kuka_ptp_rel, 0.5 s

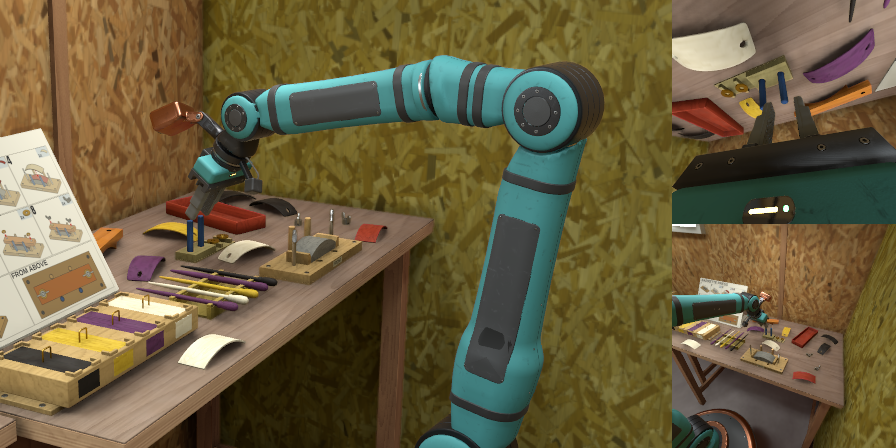R joints 25 -14 117 0 45 0, 574 -241 100, 48 -22 -85, 42 91 0, 28. Camera 78 1524 590, 13 -95 -27, -99 -14 3

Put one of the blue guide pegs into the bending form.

PTP_REL {A1 -0.25, A2 1.40, A3 1.01, A4 -0.93, A5 -3.03, A6 1.14}
